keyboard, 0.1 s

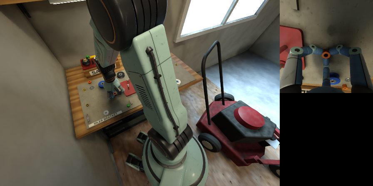R -163 565 408, 0 100 1, -99 1 -14, 16, tips 0 -17 132, 13 8 132, -13 8 132. Base. Camera 574, 0 80 60, 100 0 0

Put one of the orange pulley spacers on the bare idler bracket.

> x15 middle 0 1 1
